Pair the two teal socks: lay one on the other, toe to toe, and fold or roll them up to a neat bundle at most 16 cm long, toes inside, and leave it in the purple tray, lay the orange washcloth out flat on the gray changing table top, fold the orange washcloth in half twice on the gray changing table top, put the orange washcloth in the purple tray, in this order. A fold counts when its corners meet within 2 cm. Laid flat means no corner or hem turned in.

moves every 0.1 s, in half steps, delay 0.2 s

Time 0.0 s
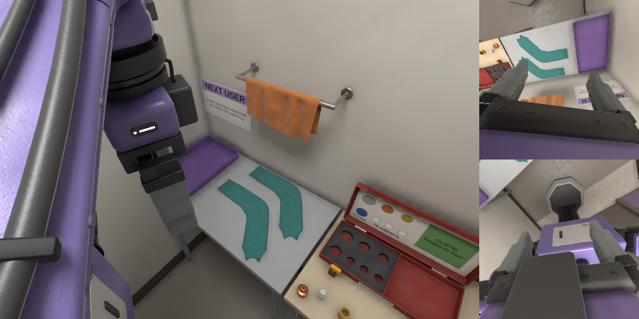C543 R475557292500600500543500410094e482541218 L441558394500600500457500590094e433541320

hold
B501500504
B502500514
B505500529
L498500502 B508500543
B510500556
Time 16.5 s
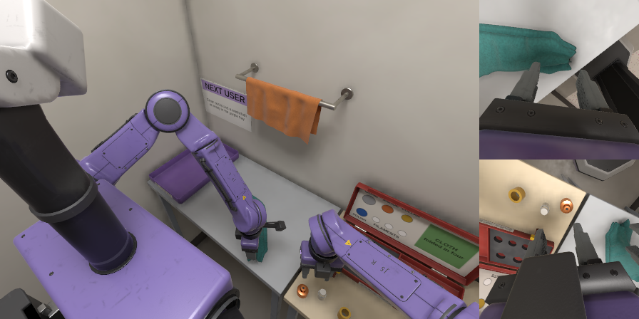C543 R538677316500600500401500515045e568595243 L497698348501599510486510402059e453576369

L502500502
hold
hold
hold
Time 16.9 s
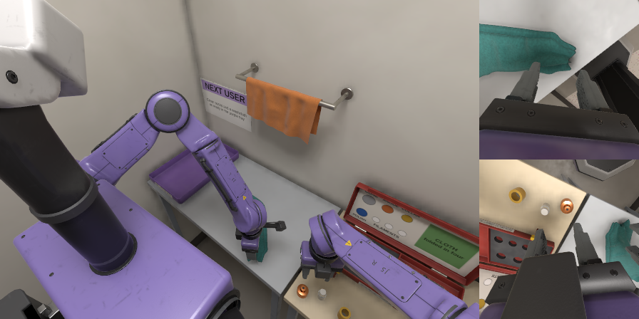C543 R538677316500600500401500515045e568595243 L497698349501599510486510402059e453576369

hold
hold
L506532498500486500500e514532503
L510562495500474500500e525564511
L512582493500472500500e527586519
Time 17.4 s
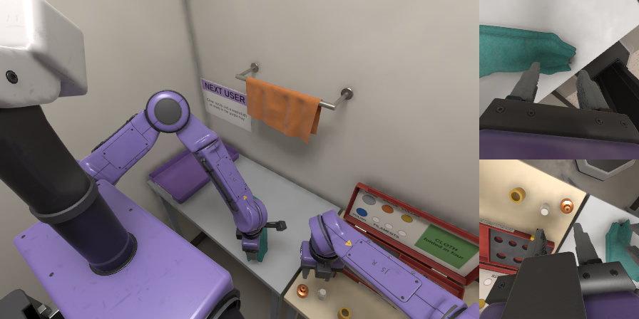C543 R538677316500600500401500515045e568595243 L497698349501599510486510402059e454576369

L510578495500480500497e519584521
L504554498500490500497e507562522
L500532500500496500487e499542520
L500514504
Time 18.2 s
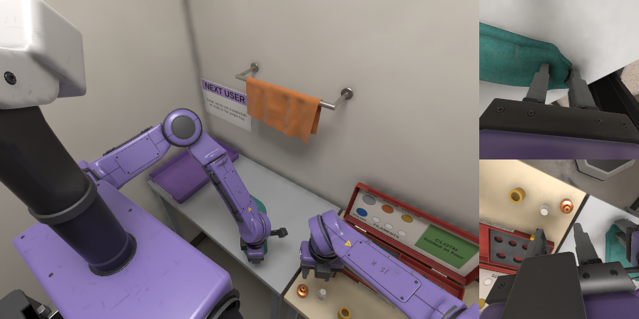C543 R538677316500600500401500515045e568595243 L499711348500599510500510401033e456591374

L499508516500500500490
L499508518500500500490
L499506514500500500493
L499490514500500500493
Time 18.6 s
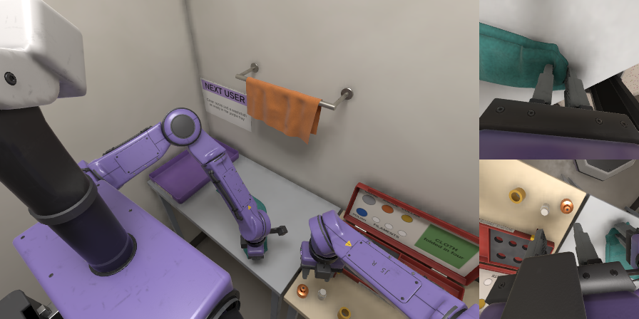C543 R538677316500600500401500515045e568595243 L499711350500599510500510401014e456591375

L498476508
L500474504
hold
hold
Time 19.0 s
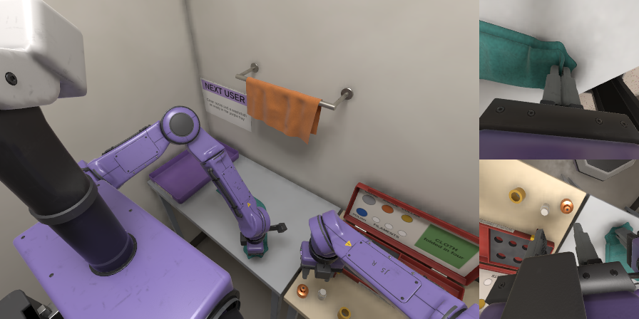C543 R538677316500600500401500515045e568595243 L499709352500599510501510401005e454589376

L500496500
L500498500
hold
L498494502498498500500
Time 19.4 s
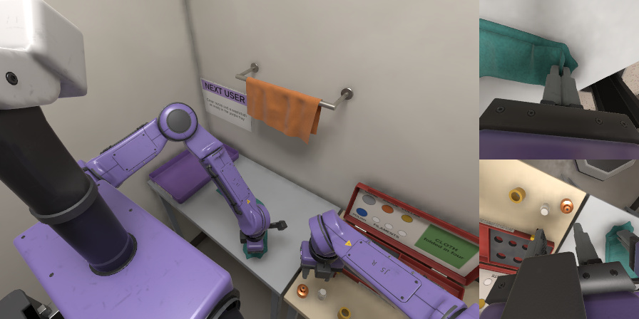C543 R538677316500600500401500515045e568595243 L499708352500599510500510401005e454588376

L495466518492492500500
L490434539486484501500
L485412565482474499500
L480406585484466499500
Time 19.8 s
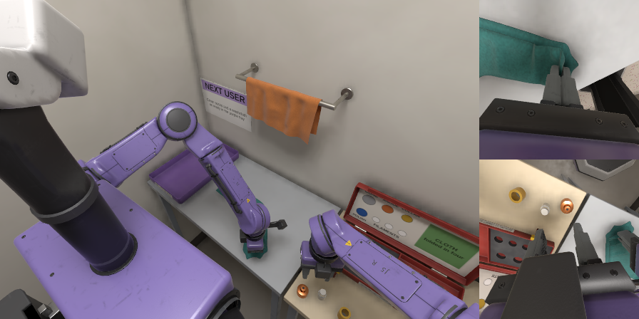C543 R538677316500600500401500515045e568595243 L499705353500600508502508400005e451586379

L475412603488458499500e399458559
L472422616494454498500e402466549
L470444628494448498500
L469470632492446498500
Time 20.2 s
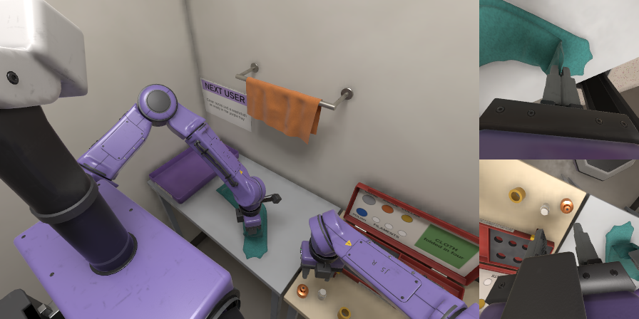C543 R538677316500600500401500515045e568595243 L495690369501600500524500403005e435579388

L471508630488448495500
L470540622486452493500
L474564611486458491500
L475574601486464491500
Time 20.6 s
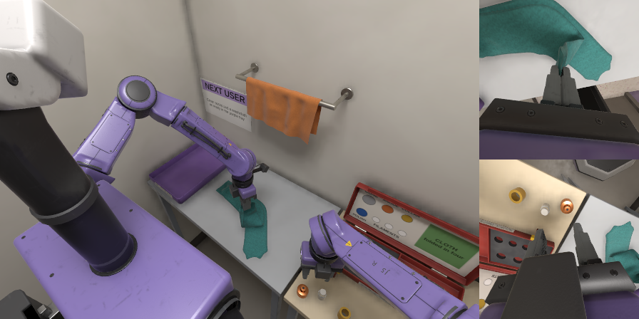C543 R538677316500600500401500515045e568595243 L491687386503600496547495412005e423581395

L479574589488474493500
L480574577492482494500
L481572569494490494500
L483566561496496494511
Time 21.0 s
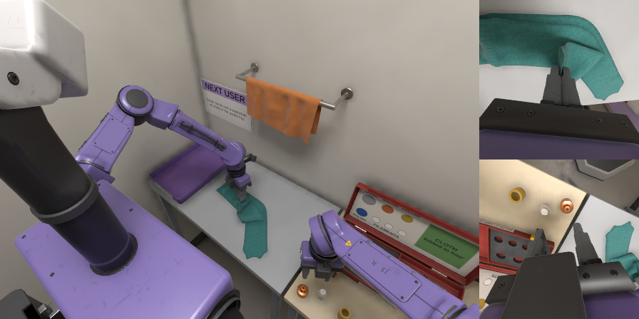C543 R538677316500600500401500515045e568595243 L487698402508599489562486423005e418592401

L486546547
L488522533500500498519
L489502521
L491488514502500500507
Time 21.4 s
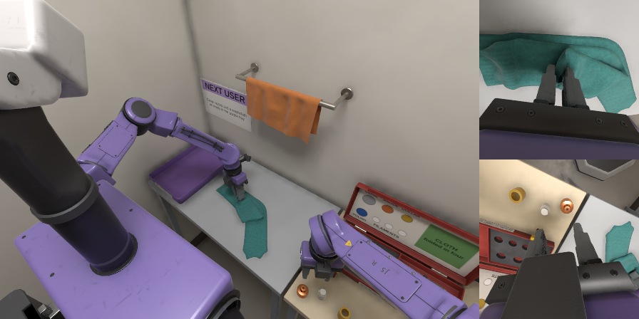C543 R538677316500600500401500515045e568595243 L485708412511598486564482425032e416600402

L491464510
L487440515500500500510
L468438538502500502500
L445452565504500506500
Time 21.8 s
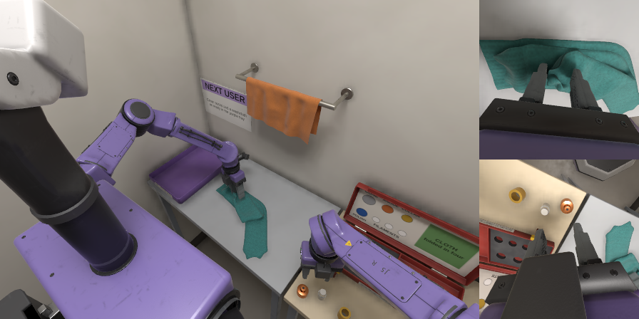C543 R538677316500600500401500515045e568595243 L483705414511598487564483425049e413598403

L424476588508500508500
L419494594508500508500e452506506
L436502571506500506500
L462504542
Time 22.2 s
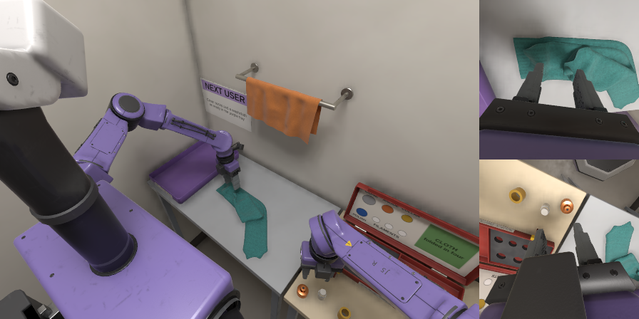C543 R538677316500600500401500515045e568595243 L473698425509599490564487424049e406595403

hold
hold
hold
hold
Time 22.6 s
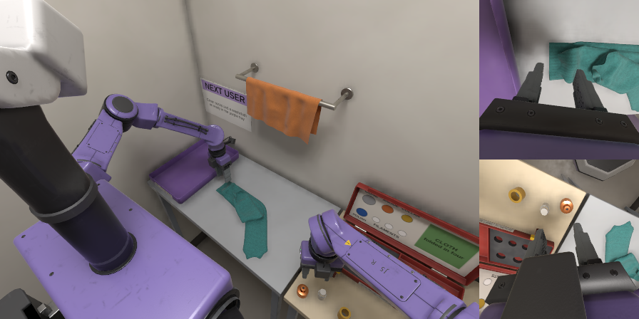C543 R538677316500600500401500515045e568595243 L469698430507599491564489424049e403596404

L518494455502512502503
L533486408504526504504
L549480365508538504500
L554476349508544504500
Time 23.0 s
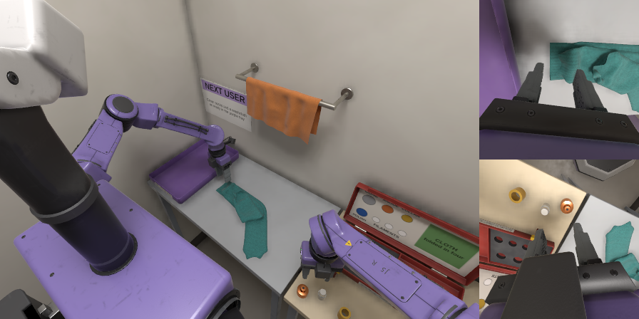C543 R538677317500600500401500515045e568595243 L470698426506599492561490421053e404594403

L554480345508544504500e555458481
L552484347506544504500
L550492349506544504500
L551498351506544504500
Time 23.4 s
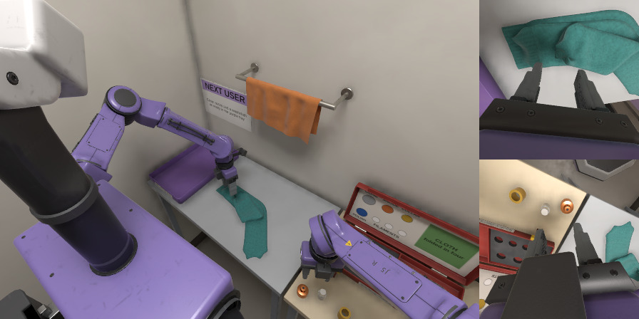C543 R538677316500600500401500515045e568595243 L478695405503600495544495410053e413587400

L551504351508542504500
L553510353508542502500
L551514355508542502500e600500451
L549520357506542500500
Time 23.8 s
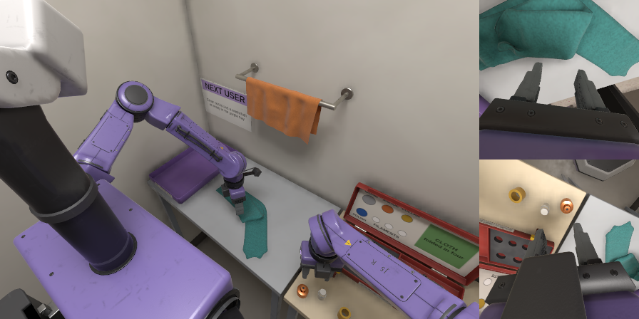C543 R538677316500600500401500515045e568595243 L486694382500600499522499402053e427583394

L549522359506540500500
L547522365506538500500
L535516400504528500500
L521508441
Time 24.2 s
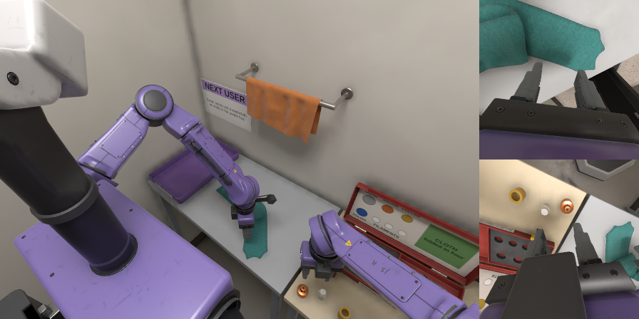C543 R538677316500600500401500515045e568595243 L494697360500600503499503400053e443585385

hold
hold
hold
L500500500500500500500
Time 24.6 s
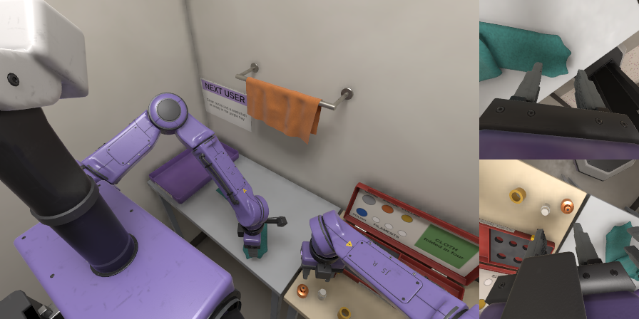C543 R538677316500600500401500515045e568595243 L498699350501600505490505401053e448585381

L500506500
L500532500
L500562500502500500500
L500576500
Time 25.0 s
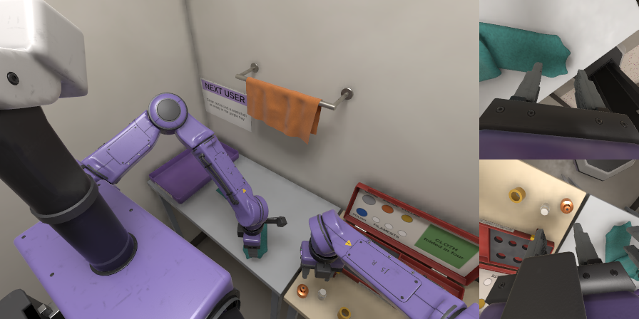C543 R538677316500600500401500515045e568595243 L498700350500600505490505401053e448586381

L500574500e524550493
L500550500
L500530500500500500486
L500512504
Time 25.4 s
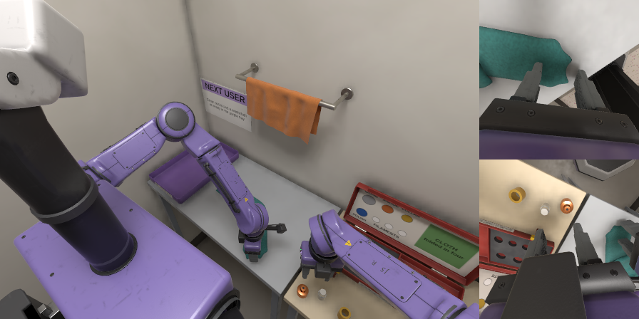C543 R538677316500600500401500515045e568595243 L498711350500600506490505401053e452594380

L501508510500500500487
L501508512
L501508512500500500490
L501508514500500500490
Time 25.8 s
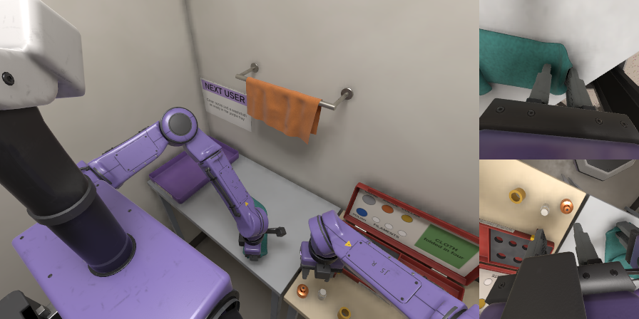C543 R538677316500600500401500515045e568595243 L498712350501600505490505401026e452595380

L501508510500500500492
L501508512500500500492
L499506510
L499490510
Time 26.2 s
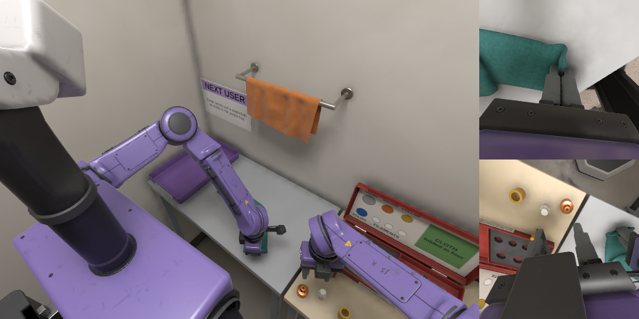C543 R538677316500600500401500515045e568595243 L498712352501600506490506401006e452594381

L498474508
L500472506500500502495
hold
L500490498
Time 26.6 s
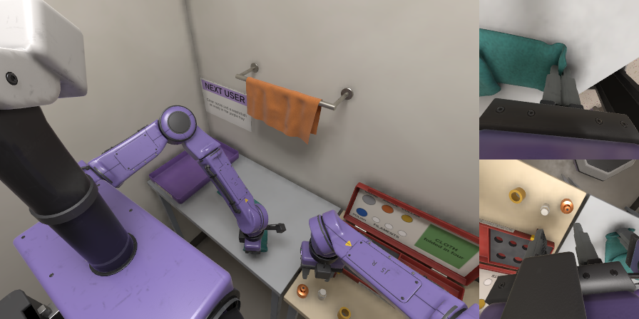C543 R538677316500600500401500515045e568595243 L498709353501600505490506401003e450592381

L500496498
hold
hold
L495462520496488500500
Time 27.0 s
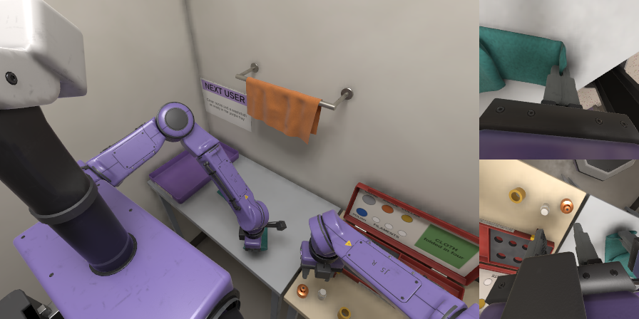C543 R538677316500600500401500515045e568595243 L498708353500600506490506401003e450592381

L490426541492476500500
L485398569490460499500e418438546
L479396589490448501500e408440547
L476406611494436500500e404446543
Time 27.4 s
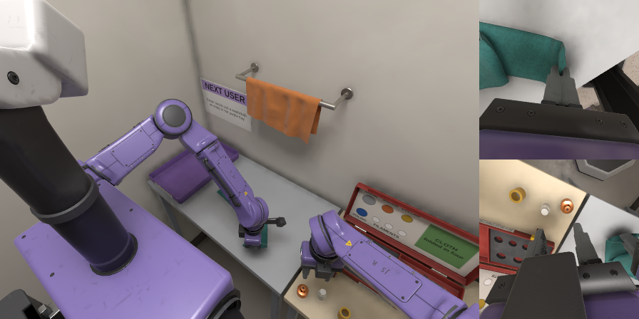C543 R538677316500600500401500515045e568595243 L497700358500600503499503400003e444586385

L472422628494428500500
L471462634492422496500
L471502634488422495500
L470544626484428491500
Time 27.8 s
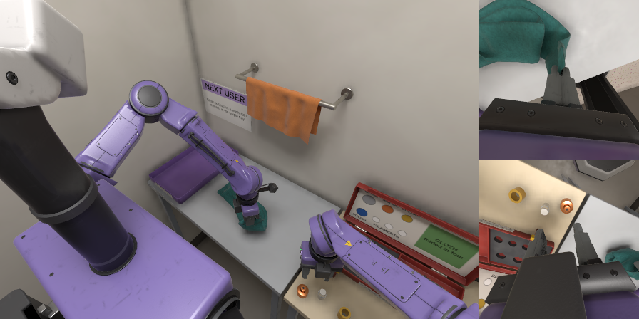C543 R538677316500600500401500515045e568595243 L493687376501600499534499406003e430579391

L474568615483438489500
L477582601485454489500
L480584587490468491500
L482582575492482492500
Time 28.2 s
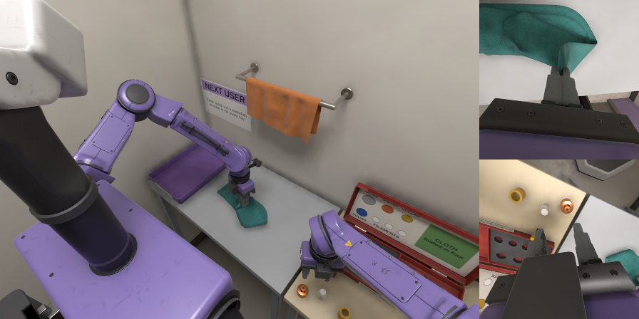C543 R538677316500600500401500515045e568595243 L490693392506599492562490423003e421587398

L483576563496492494513
L486552547
L488526533500500498524
L489504519500500498500
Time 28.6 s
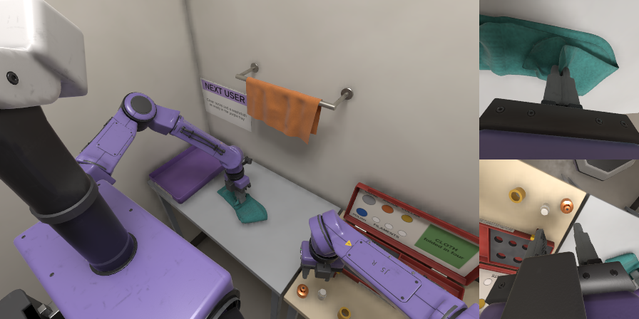C543 R538677316500600500401500515045e568595243 L486707405511599488570484430016e418597401

L489490513500500498507
L489464511
L487440515502500500509
L468436538504500504500
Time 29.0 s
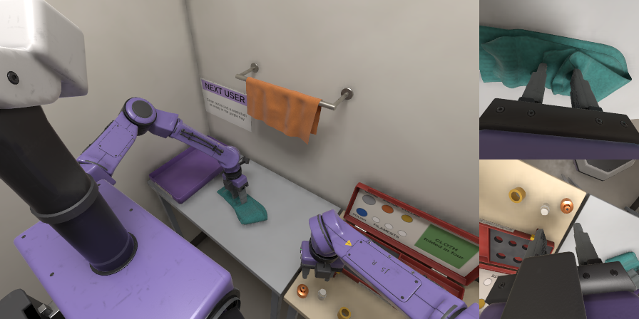C543 R538677316500600500401500515045e568595243 L485706408512598488570483430039e415598402

L443452565506500506500e446476505
L422476586506500508500e442494507
L417494594506500508500e444504507
L436504571504500508500e464506504
